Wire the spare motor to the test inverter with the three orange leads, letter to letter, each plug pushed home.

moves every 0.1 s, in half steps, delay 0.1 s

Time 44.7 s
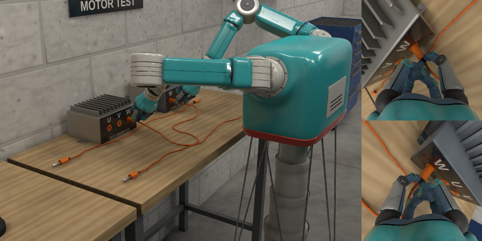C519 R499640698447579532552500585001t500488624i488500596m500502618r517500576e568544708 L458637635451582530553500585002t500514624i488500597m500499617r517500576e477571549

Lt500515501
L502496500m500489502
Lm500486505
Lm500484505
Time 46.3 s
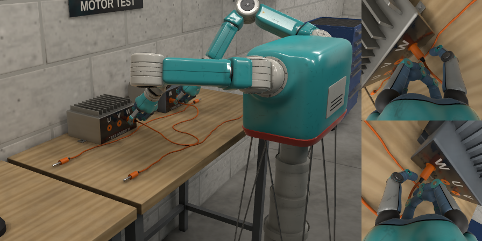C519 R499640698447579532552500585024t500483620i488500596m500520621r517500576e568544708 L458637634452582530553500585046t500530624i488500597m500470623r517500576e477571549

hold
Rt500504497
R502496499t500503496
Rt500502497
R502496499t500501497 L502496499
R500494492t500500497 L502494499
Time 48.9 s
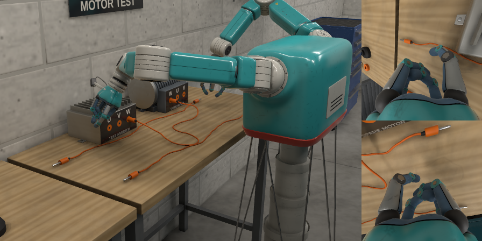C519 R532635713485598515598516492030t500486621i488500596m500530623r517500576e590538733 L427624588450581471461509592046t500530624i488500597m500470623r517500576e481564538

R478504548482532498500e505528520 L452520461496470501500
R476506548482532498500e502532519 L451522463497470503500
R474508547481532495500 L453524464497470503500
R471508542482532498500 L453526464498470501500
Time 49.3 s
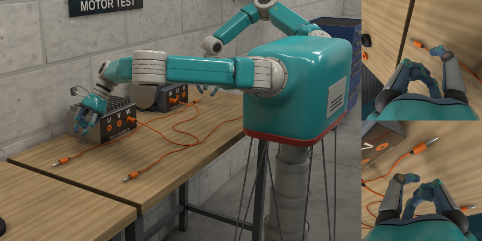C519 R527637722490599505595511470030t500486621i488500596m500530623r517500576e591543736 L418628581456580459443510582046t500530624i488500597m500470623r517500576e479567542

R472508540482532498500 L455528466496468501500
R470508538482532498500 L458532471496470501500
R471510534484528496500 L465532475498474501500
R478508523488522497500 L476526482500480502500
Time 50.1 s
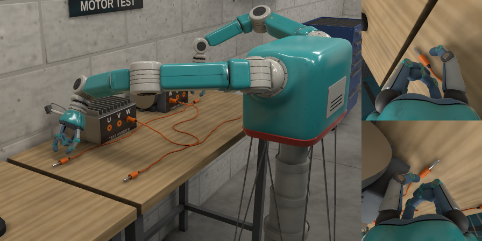C519 R518641733493599490579500439030t500486621i488500596m500530623r517500576e588557740 L406639572470579446421512560046t500530624i488500597m500470623r517500576e476578556

L500498498
R502498500
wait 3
Lt500515498
Lt500501499
Lt500482496
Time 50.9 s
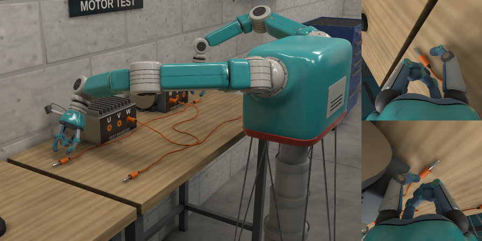C519 R518641733492599490580500439030t500486621i488500596m500530623r517500576e588557740 L406639572470578446421512561049t500533624i488500597m500470623r517500576e476578556

Lt500476496
Lt500482496
Lt500492496
Lt500496497
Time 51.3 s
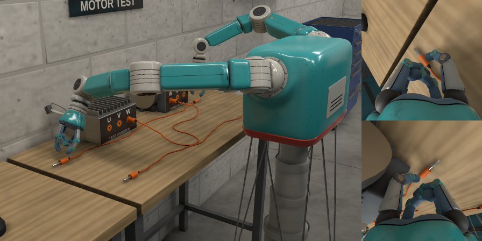C519 R518641733492599490580500439030t500486621i488500596m500530623r517500576e588557740 L406639572470579446421512561032t500515620i488500597m500470623r517500576e476578556

Lt500498499
hold
hold
Lt500500501
Lt500501501
Lt500501501
Lt500501501
hold
Lt500501502
hold
Lt500501501
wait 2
R502516500500494500500e492510498 L504506499500494500500
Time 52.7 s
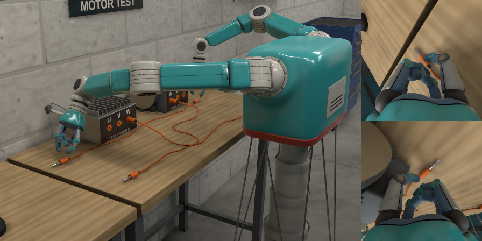C519 R518641733492599490580500439030t500486621i488500596m500530623r517500576e588557740 L406639572470579446421512561030t500514621i488500597m500470623r517500576e476578556

R501536502500488500500e488520497 L509516498500490500500
R501540502 L511528497498490500500
R504530499500498498500 L509532496500492500500
R510516492505502495500 L505526497
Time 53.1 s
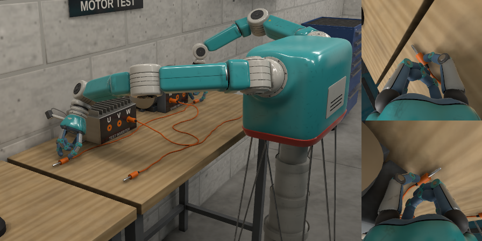C519 R518648733493599489583500444030t500486621i488500596m500530623r517500576e586560739 L407644572474578443418513555030t500514621i488500597m500470623r517500576e476580558

R515504487511504488500 L502516499500498500500
R521498482515506483500 L502506499
R523496481515508479500
R523496481518510476500 Lt500497496
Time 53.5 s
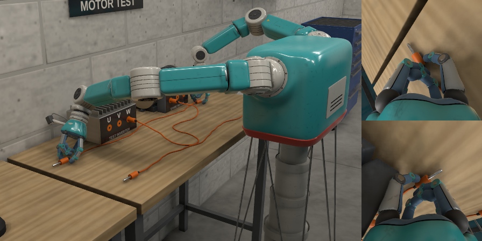C519 R522650731503600498581496441030t500486621i488500596m500530623r517500576e583559737 L408647572475578443417512554030t500513621i488500597m500470623r517500576e476583559

R521496481520510476500 Lt500499496
R519498482520510476500e464492460 Lt500498496
R518498484518510478500e461496457 Lt500501501
R516498485518510478500
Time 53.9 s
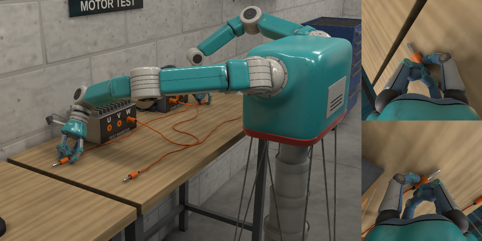C519 R527649727523596512574491433030t500486621i488500596m500530623r517500576e575557727 L408648572475578443417512554028t500512617i488500597m500470623r517500576e476583559

R514498487518510476500 Lt500500501
R509500488518510476500
R503500486515508479500
R497498489512506486500
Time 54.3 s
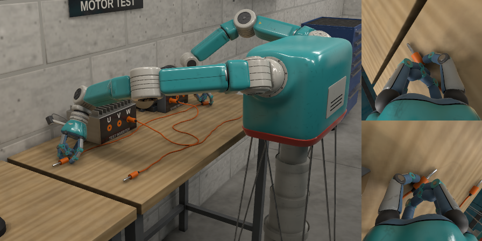C519 R529649725540589522567488427030t500486621i488500596m500530623r517500576e568561719 L408648572475578443417512554028t500512618i488500597m500470623r517500576e476583559

R496498491508504492500
Lt500500501
R500498498500500498500
Lt500501501
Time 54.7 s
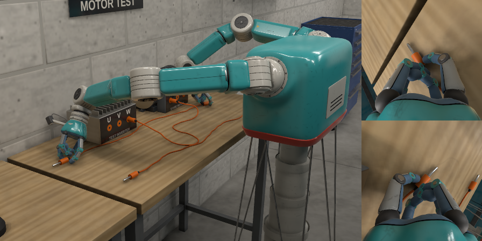C519 R528649724545586525565488425030t500486621i488500596m500530623r517500576e565563716 L408647572475578443417512554028t500512619i488500597m500470623r517500576e476583559

Lt500501501
hold
Lt500501502
hold
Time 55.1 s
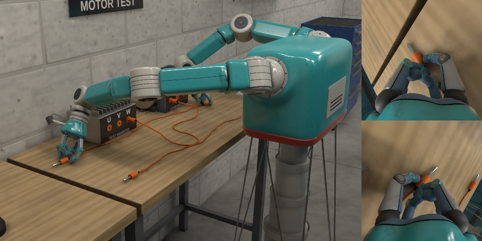C519 R528649724545586525566487426030t500486621i488500596m500530623r517500576e565563716 L408647572475578443417512554029t500513620i488500597m500470623r517500576e476583559

R500496500500504500500 Lt500501501
R498496500500510500500 Lt500499498
R496498499500518500500 Lt500501497
R494498499500520500500 Lt500500497
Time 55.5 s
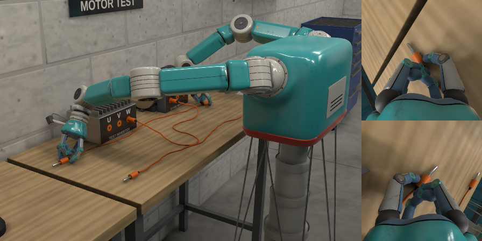C519 R528649724546586522562487422030t500486621i488500596m500530623r517500576e565564716 L408647572475578443417512554029t500512620i488500597m500470623r517500576e476583559

R494498499500518500500 Lt500501500
R498500500
R500502500 Lt500498500
hold
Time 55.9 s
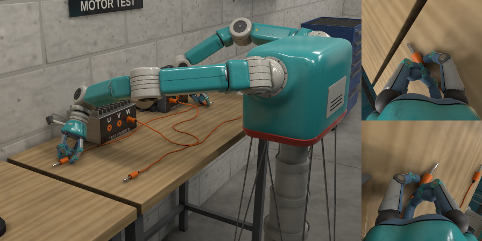C519 R527650724548586518553487416030t500487621i488500596m500530623r517500576e564568715 L408648572475578443417512554030t500513619i488500597m500470623r517500576e476583559

Rt500502497
Rt500502496
Rt500503496 Lt500500501
R502498499t500500501 Lt500501501m500509502
Rt500499502 Lm500511500
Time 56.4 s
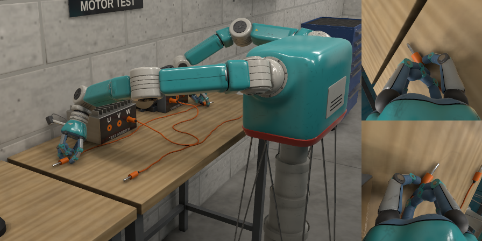C519 R527650724548586518553487416027t500489617i488500596m500530623r517500576e564568715 L408648572475578443417512554027t500511619i488500597m500470623r517500576e476583559

Rt500499501 Lt500501501m500516496
Lt500501501m500518493
Lm500516493
Lm500515493
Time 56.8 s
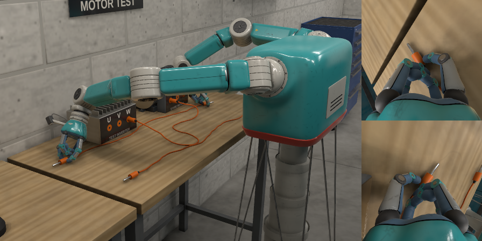C519 R527650724548586518553487416028t500489618i488500596m500530623r517500576e564568715 L408648572475578443417512554014t500512620i488500597m500484621r517500576e476583559

Lt500498498m500516491
Rt500500501 Lt500494495m500516489
Lm500516489
Rt500499501 Lt500493495m500516489
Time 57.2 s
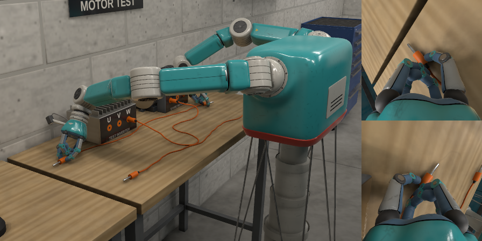C519 R527650724548586518553487416028t500488619i488500596m500530623r517500576e564568715 L408647572475578443417512554011t500517620i488500597m500492618r517500576e476583559

Rt500499501 Lt500492495m500515489
hold
hold
Rt500501499m500491501
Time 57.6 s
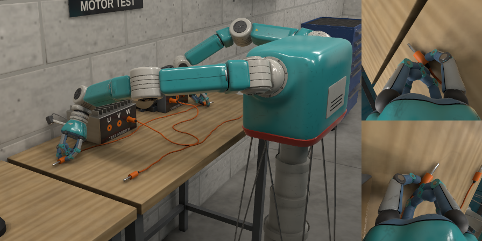C519 R527650724548586518553487416028t500488619i488500596m500530623r517500576e564568715 L408647572475578443417512554011t500518620i488500597m500493617r517500576e476583559

Rt500502497m500488500
Rm500484495
Rt500499501m500482492
Rm500482491
